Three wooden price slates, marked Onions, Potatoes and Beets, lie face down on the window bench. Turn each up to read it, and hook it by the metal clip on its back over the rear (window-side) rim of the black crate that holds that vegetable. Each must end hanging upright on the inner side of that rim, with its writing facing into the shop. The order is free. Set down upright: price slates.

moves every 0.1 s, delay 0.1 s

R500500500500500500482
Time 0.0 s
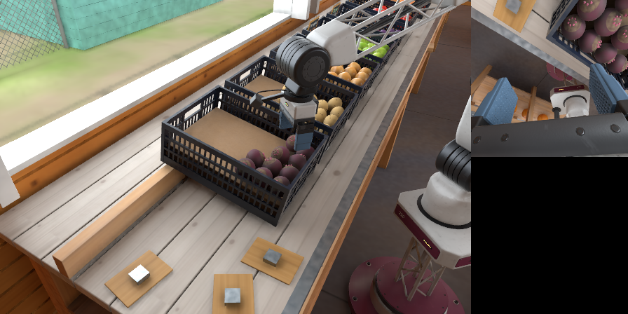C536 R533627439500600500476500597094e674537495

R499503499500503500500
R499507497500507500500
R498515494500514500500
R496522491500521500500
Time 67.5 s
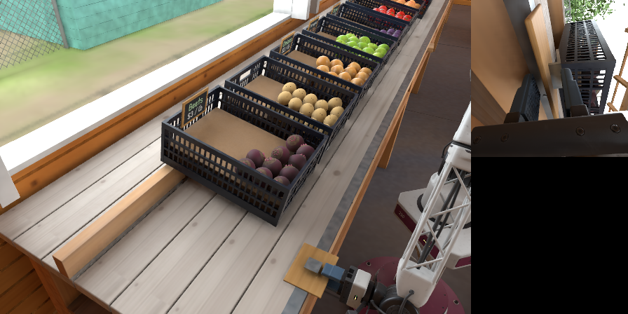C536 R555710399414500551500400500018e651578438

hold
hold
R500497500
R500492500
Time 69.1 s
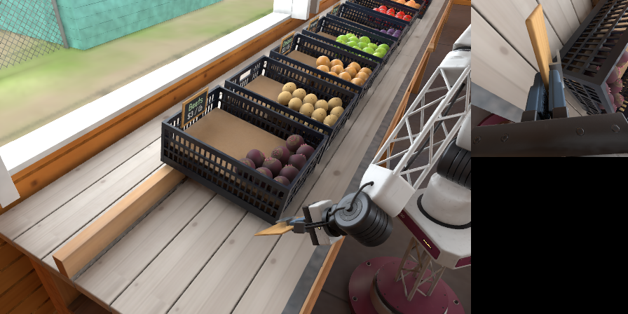C536 R532670411445569547471432567004e662551472

R473460512475510484500
R473460512475509484500
R474462511477509486500
R478467510480508488500
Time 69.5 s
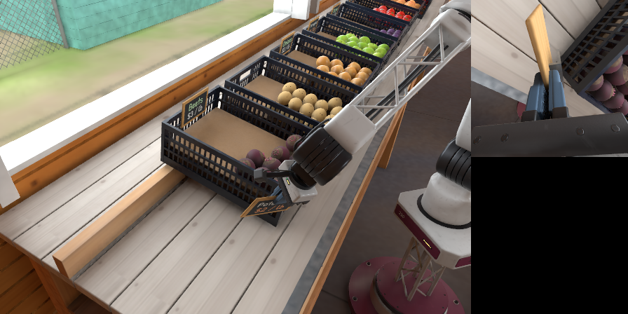C536 R521655416466590526470463588004e660548479

R483475508485506490500
R488483505490504493500
R493491502494503496500
R497495501
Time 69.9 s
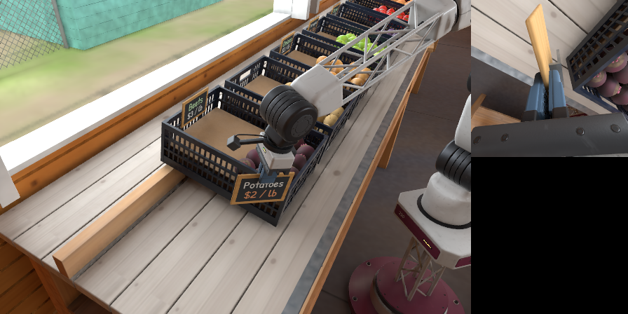C536 R513643419482598506476490596004e656547483

hold
hold
hold
R501499507500499500500
R501497516500497499500
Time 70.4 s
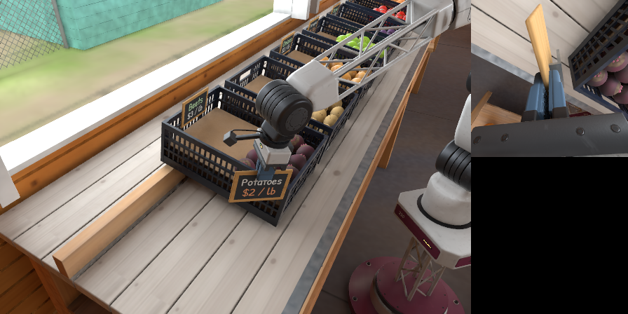C536 R513643419483598505476491597004e655547483

R502493528501495499500
R502490540502494500500
R503487551502492500500
R503487559502491499500
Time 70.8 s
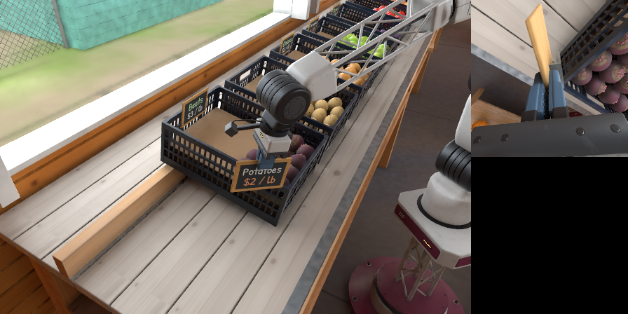C536 R514640433483598505469490594004e661544490

R504486562502491499500
R503487562503491499500
R503489562503491499500
R503491563503491499500
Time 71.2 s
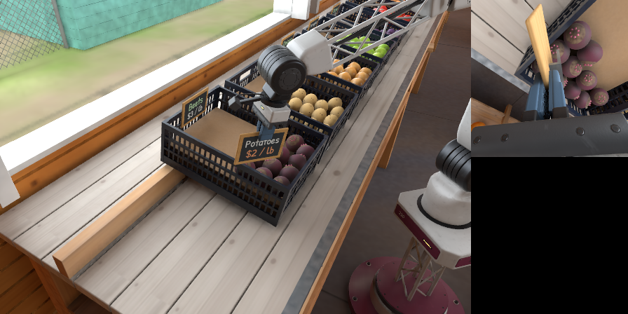C536 R515635456484599505457488590004e667541496

R504492564502492500500
R504494564502492500500
R503495563502492499500
R503496563503492499500
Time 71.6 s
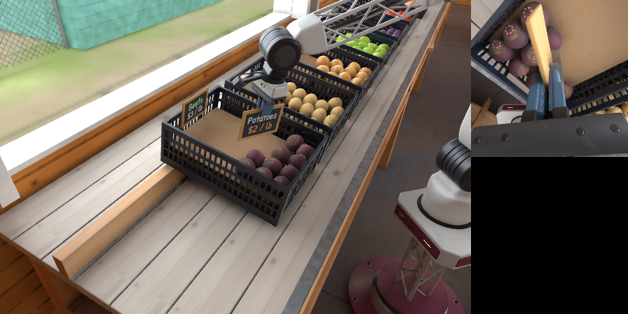C536 R517631486483598506445486582004e675539505

R504496564503493499500
R504494564502493499500
R503495564502492499500
R503495564502492500500
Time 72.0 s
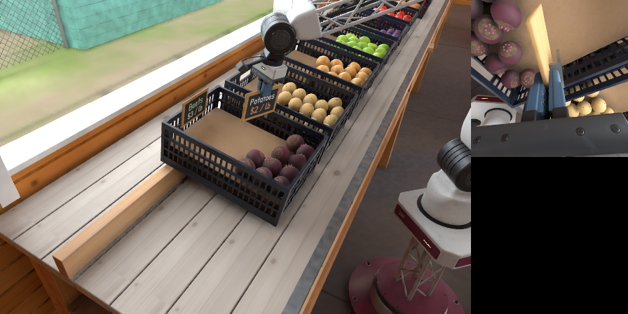C536 R518629514484599507436485575004e677539509

R503495564502492500500
R503495564503492500500
R503495563503493499500
R503495563502493499500
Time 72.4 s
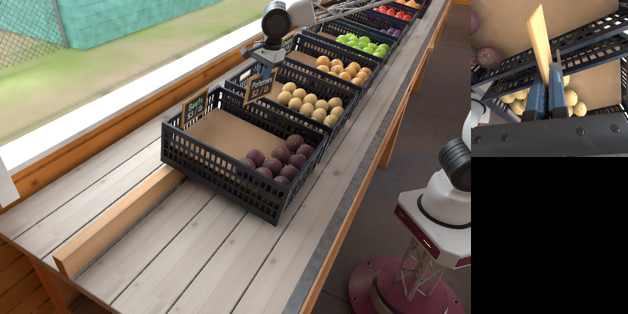C536 R520627541484598508427483566004e677539514

R503496564502492499500
R503496564502492500500
R503497562502493500500
R502498560502494499500
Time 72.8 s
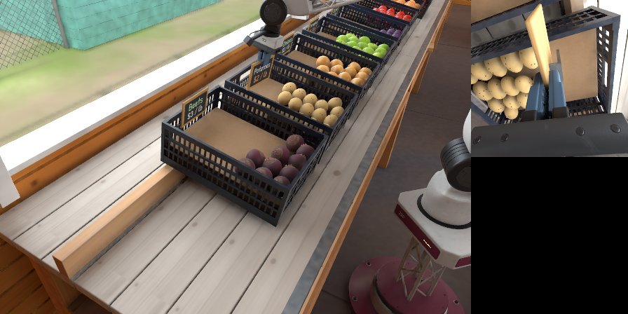C536 R521625568484598508420482557004e674539520

R500502555502495499500
R498507550502496500500
R496513544
R494515538501499500500
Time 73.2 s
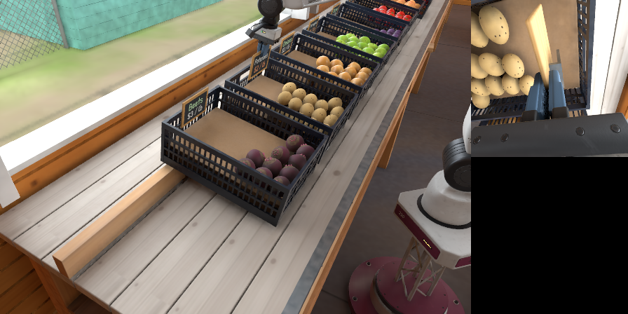C536 R521627591484598509416481551004e668541526

R493516532
R495514527
R496511519
R498506512
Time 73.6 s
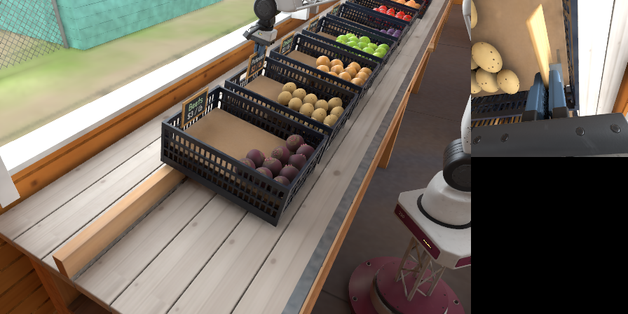C536 R519633603484598509416482550004e662544531

R499503506
hold
hold
hold
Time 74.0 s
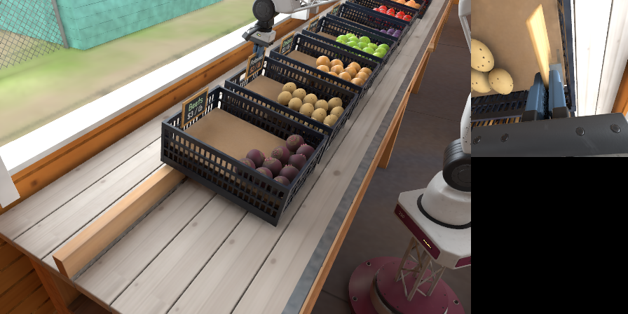C536 R518634606484598510416481550004e661544533

R497500501
R493499504
R488499507
R485499508
R486503507
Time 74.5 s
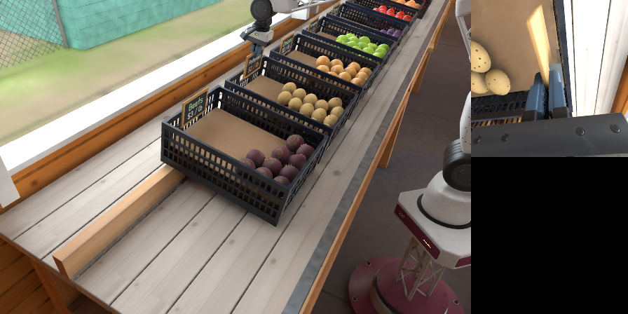C536 R514634608484598509416481550004e656546535

R490509506
R494513504
R496515502
R497517502
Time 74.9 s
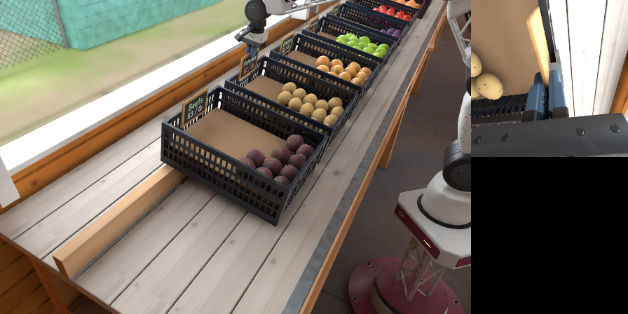C536 R511638610485598509416482550004e652548537

R497517502
R498514501
R498510501
R499505500
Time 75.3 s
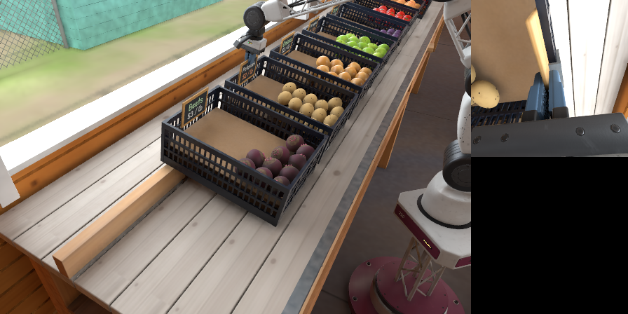C536 R510644610484598509416482550004e651549538

hold
hold
R500501500500500500522
hold
hold
